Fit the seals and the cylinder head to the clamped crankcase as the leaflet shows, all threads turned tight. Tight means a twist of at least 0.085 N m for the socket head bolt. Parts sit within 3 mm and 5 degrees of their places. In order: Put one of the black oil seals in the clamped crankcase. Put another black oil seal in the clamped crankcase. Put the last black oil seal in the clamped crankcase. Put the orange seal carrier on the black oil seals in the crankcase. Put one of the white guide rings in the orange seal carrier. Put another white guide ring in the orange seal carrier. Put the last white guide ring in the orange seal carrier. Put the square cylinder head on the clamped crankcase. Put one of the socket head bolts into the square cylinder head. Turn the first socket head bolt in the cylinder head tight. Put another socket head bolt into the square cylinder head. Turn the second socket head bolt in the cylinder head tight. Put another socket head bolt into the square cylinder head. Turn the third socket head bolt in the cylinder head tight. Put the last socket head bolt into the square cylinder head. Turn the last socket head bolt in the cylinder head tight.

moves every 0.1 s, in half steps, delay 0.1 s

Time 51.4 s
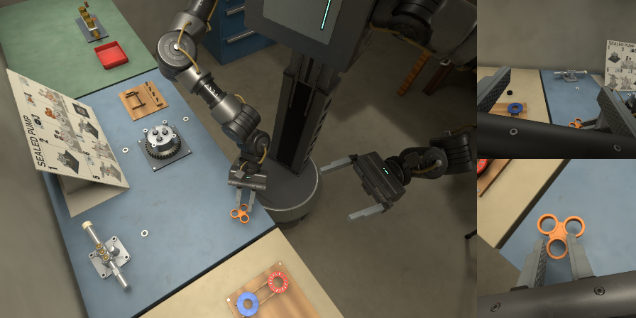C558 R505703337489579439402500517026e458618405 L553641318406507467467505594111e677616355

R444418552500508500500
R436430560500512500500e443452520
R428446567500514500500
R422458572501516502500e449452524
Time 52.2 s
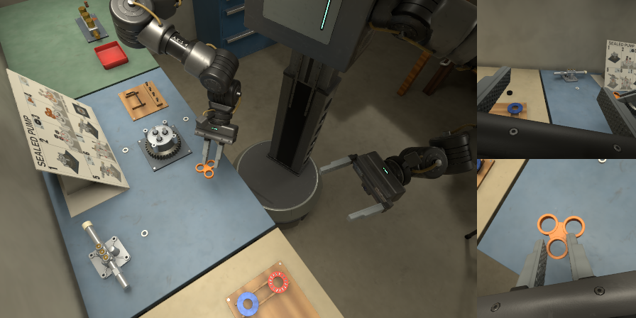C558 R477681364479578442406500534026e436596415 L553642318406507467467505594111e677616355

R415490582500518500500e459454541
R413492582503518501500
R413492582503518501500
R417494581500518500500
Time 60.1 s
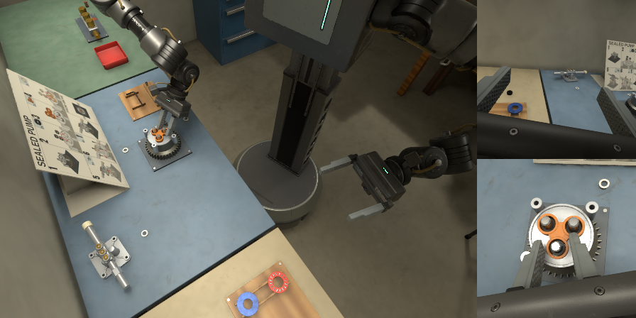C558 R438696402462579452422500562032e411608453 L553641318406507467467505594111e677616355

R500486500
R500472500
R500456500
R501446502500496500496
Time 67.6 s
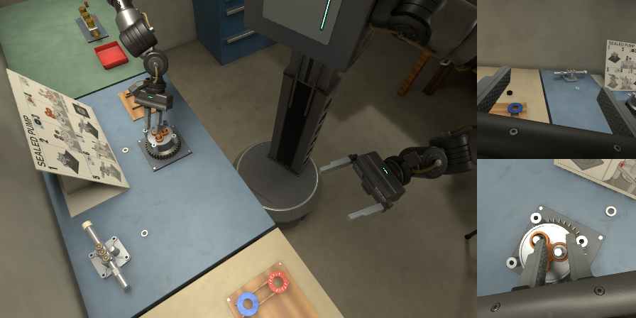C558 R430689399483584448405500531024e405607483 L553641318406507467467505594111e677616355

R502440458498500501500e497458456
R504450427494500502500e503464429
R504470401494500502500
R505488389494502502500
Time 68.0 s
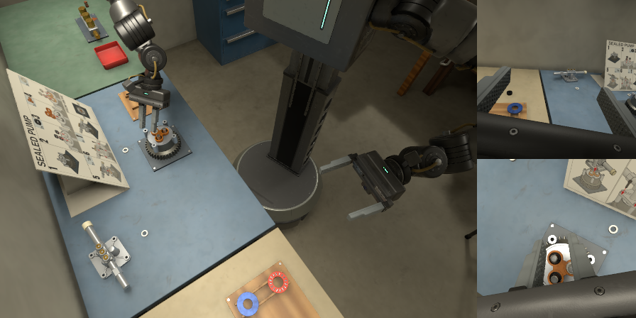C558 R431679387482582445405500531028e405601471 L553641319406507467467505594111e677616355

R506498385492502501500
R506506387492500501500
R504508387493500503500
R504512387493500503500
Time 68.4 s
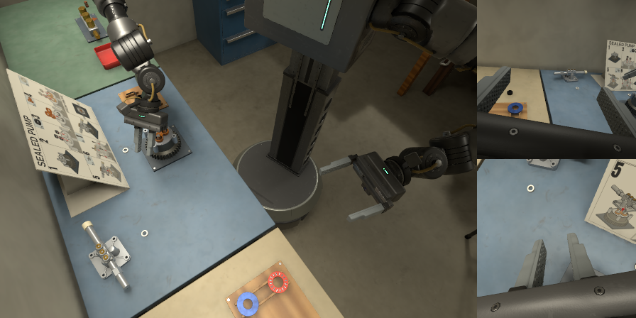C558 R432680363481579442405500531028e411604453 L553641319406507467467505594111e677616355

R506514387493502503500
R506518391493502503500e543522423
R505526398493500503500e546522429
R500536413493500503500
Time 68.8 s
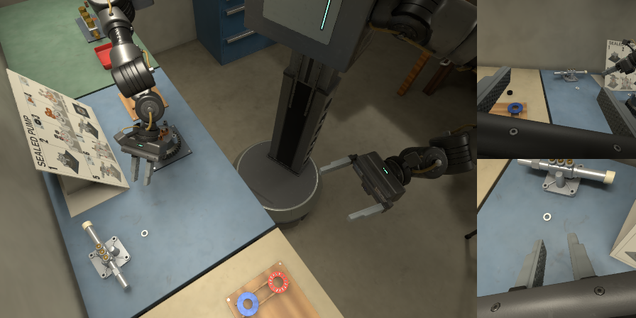C558 R433684341479576438405500532028e420608436 L553642318406507467467505594111e677616355

R497544427
R497554441496500502500
R495558452496500502500
R493558464496500502500
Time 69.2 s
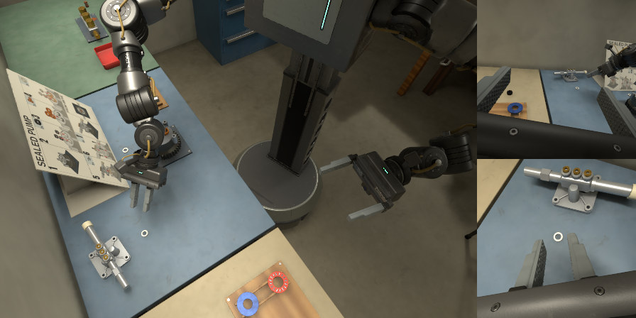C558 R433694327478574436405500532028e429616426 L553641318406507467467505594111e677616355

R493554473
R493550479
R494542485
R495532489498500501500
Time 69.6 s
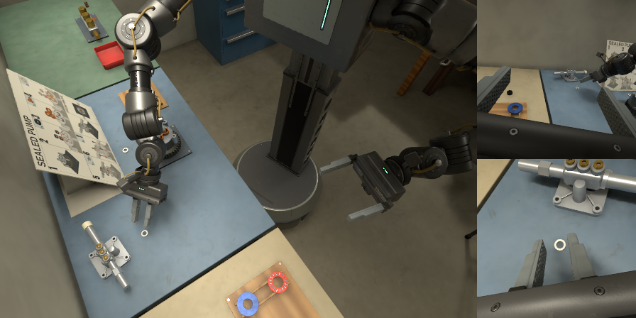C558 R432704322478573436405500532028e436623422 L553641318406507467467505594111e677616355

R498518496
hold
hold
hold
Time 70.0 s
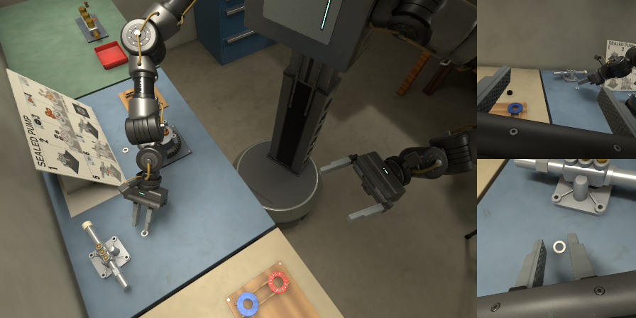C558 R432706321478573435405500532028e438624421 L553641318406507467467505594111e677616355

hold
R498512496
R498526490
R499536487
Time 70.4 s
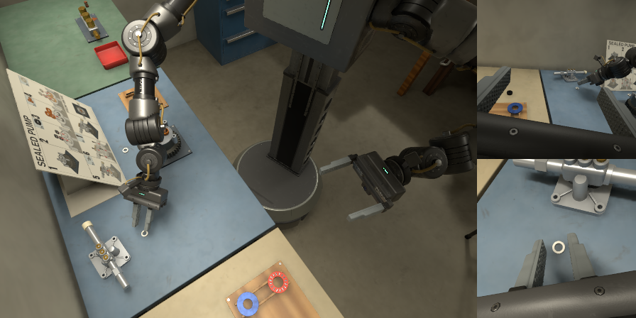C558 R431708321478573435405500532028e440626420 L553641319406507467467505594111e677616355

R496536486
R498530490
R498522494
R498512496
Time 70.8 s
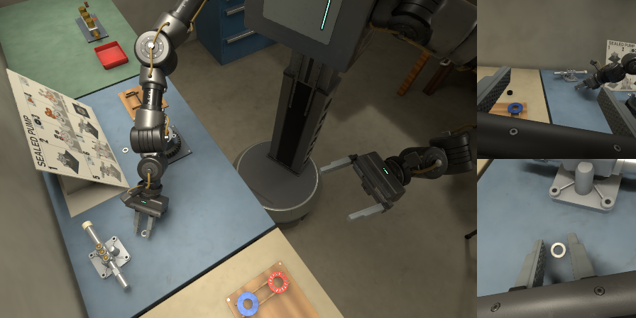C558 R431715318478573435405500532028e447631417 L553642318406507467467505594111e677616355

hold
hold
hold
R498498501500500500488
hold
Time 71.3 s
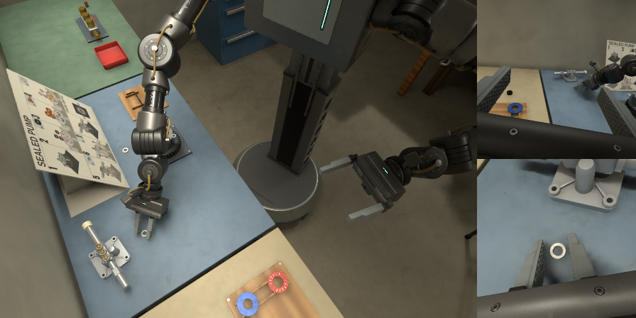C558 R431715318478573435405500532028e447631417 L553641318406507467467505594111e677616355

R500500500
hold
hold
hold
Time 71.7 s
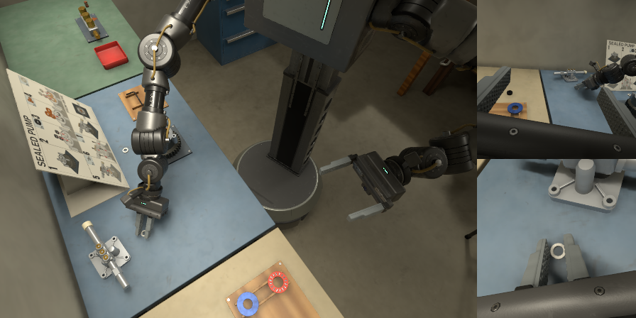C558 R431715318478573435405500532019e448631417 L553641318406507467467505594111e677616355

R500490504
R499476509
R499452518
R502430530500498500500
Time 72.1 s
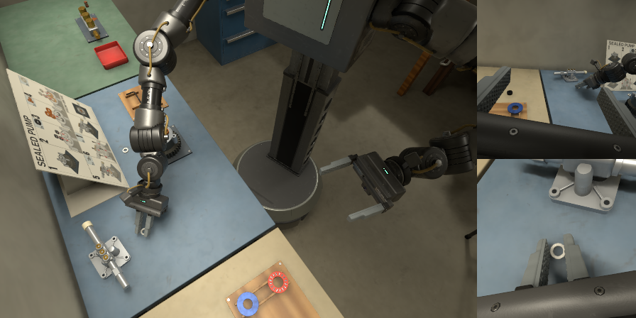C558 R431711320478573435405500532019e442628420 L553642318406507467467505594111e677616355

R503410542
R502404556500496500500
R503410568500494500500e422432563
R505422583500492500500
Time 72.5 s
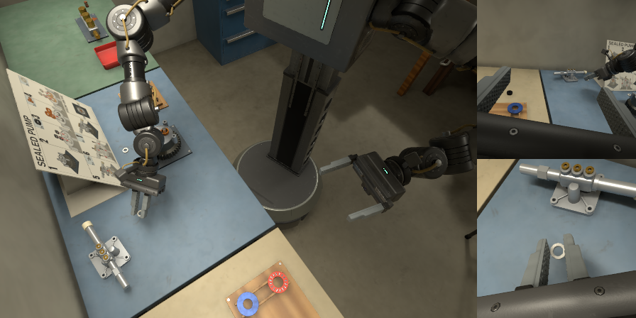C558 R431692331479573434404499529019e425615431 L553641318406507467467505594111e677616355

R506440595502490499500
R506458606501488497500
R505472611501486497500
R508480616500486500500
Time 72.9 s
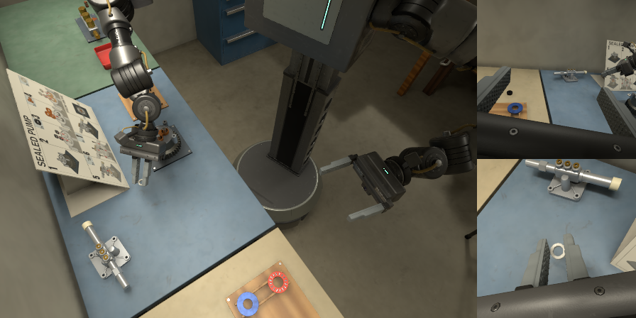C558 R433683351485573433402500522019e413607449 L553641318406507467467505594111e677616355

R508482616500486500500
R508486616500486500500e467482607
R507492614502486499500
R508500612502488499500
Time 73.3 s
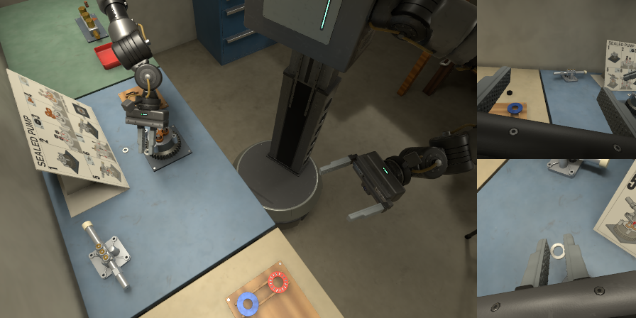C558 R434680375491573432401499512019e406604471 L553642318406507467467505594111e677616355

R506516602500488500500
R505536585500488500500
R503546559
R502544530499496498500
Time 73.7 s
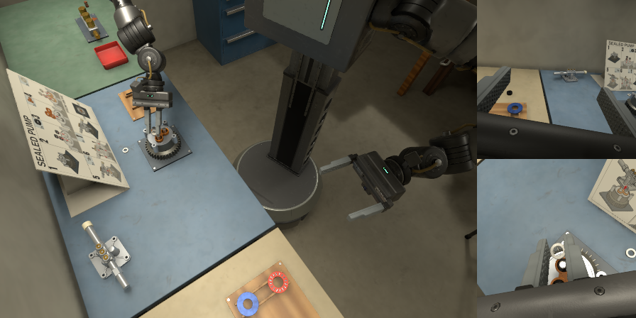C558 R435685392496573432400499505019e405608489 L553641319406507467467505594111e677616355

R501532508
R500516500500498500500
hold
hold
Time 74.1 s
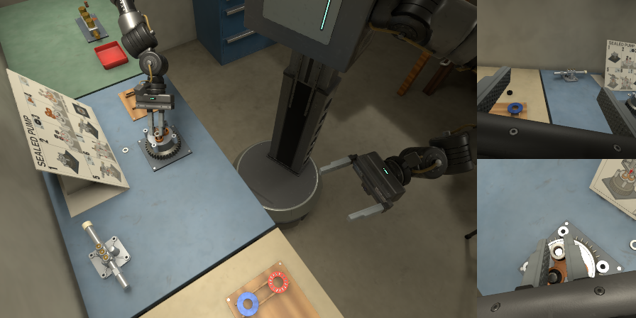C558 R435689393497573432400500504019e406611490 L553642318406507467467505594111e677616355

hold
R500500500
R502504499
R502512499
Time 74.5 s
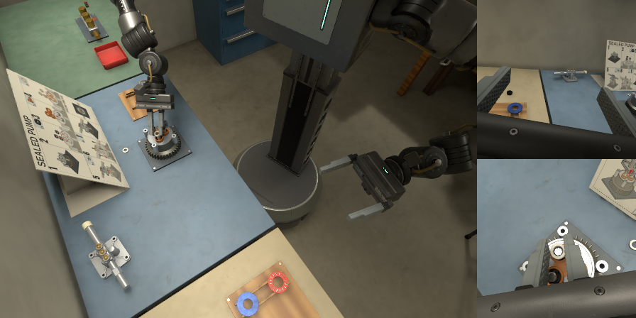C558 R435690393497573432400500504019e406611490 L553641319406507467467505594111e677616355

R500520500
R500520500
R500518500500500500505
hold
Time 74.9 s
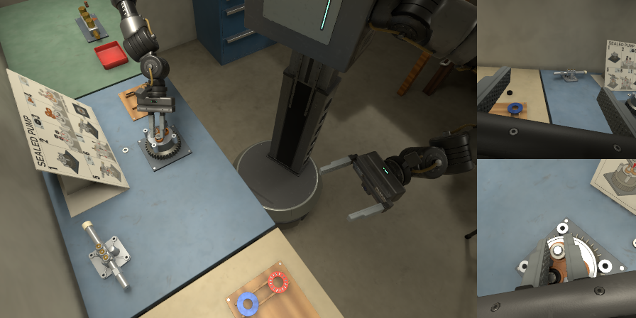C558 R436693393497573432400500504019e406613489 L553641318406507467467505594111e677616355

hold
hold
hold
hold
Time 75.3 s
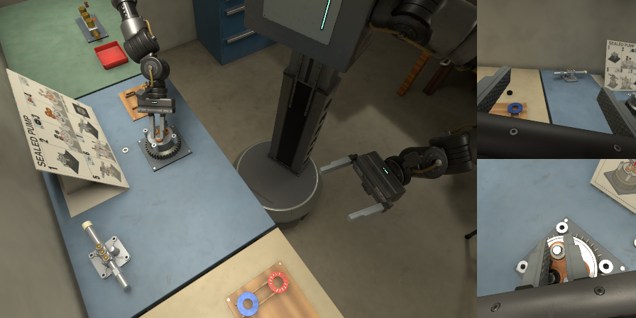C558 R435694393497573432400500504024e406614489 L553641318406507467467505594111e677616355

hold
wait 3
R501486502
R499470503
R494454502e493462503
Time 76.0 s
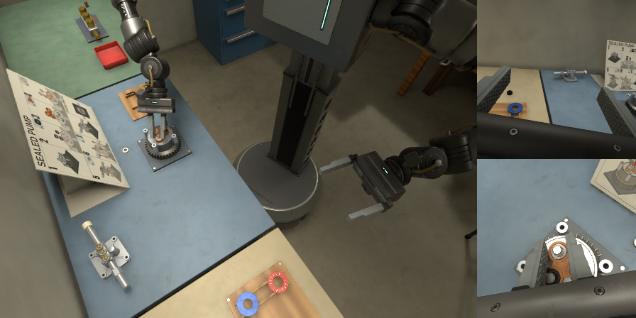C558 R436692393497573432400500504024e406612490 L553641318406507467467505594111e677616355

R482446503502498499504e492456512
R451458512504494500500e495456528
R416476522506492500500e498462542
R396498531508492499500
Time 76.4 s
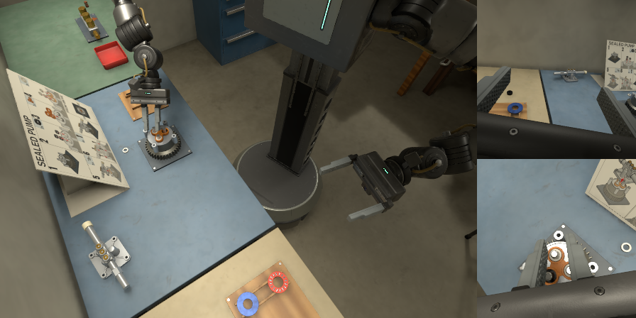C558 R429683395499574433400500502028e405603495 L554641318406507467467505594111e677616355

R391516531508492499500
R400532525507492501500
R416544516505492502500
R441558503
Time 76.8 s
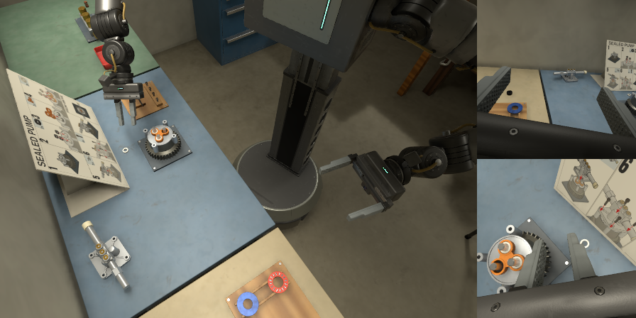C558 R408687401503578437400500496028e405603499 L553641319406507467467505594111e677616355

R464566491503498501500
R483566485503498501500
R492560486
R497548488e503524471
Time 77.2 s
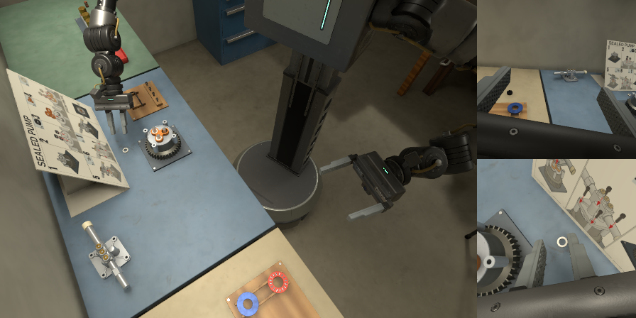C558 R401700399504579438400500493028e405609492 L553641318406507467467505594111e677616355

R499534492500500500500e502518473
R500518494
hold
hold
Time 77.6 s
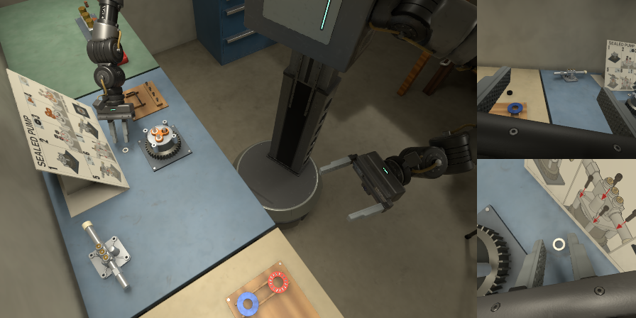C558 R401706397504579438400500493028e406612488 L553641318406507467467505594111e677616355

hold
R501510497
R502522490
R503534488
R503536486
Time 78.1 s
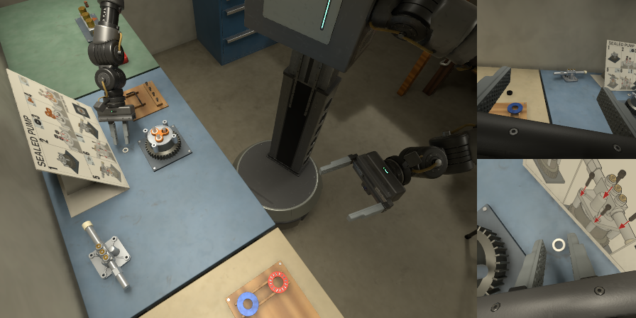C558 R401709396504579438400500493028e406614486 L553641319406507467467505594111e677616355

R500530489
R501522493
hold
R502504499
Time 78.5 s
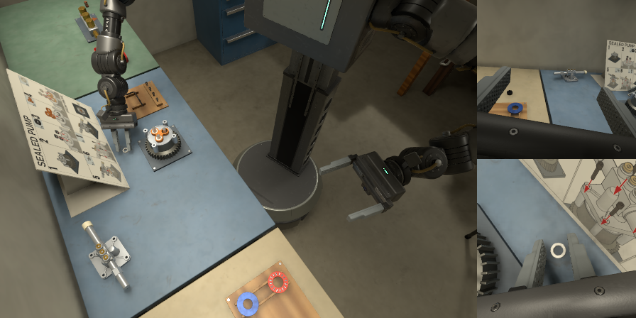C558 R401715394504579438400500493028e407618483 L553641318406507467467505594111e677616355

hold
R500500500500500500488
hold
hold
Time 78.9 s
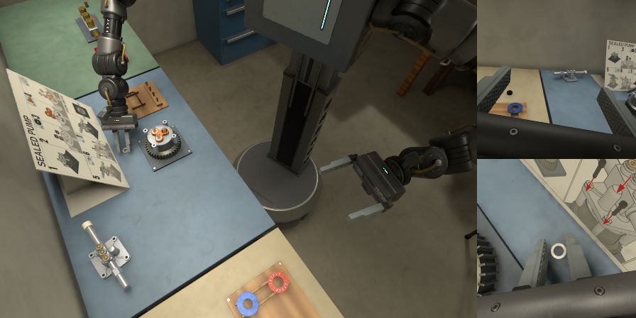C558 R401715394504579438400500493019e407618483 L553641318406507467467505594111e677616355

hold
R503490501
R504474500
R510448502500502500500
R519422503500504500500
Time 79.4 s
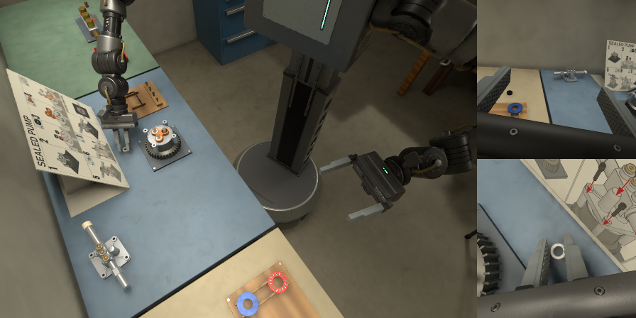C558 R401713394504579438400500493019e407616484 L553641318406507467467505594111e677616355

R528402505500506500500
R539394505500506500500
R558404508500512500500e494450531
R579426512502520499500e495462519
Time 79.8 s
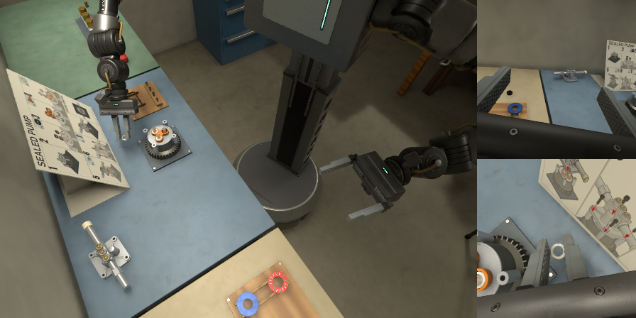C558 R408692395501579438400499498019e405604493 L553641319406507467467505594111e677616355

R596446516502526499500e497480503
R605464517500528500500e498492479
R603488517499528498500
R587516515499526498500
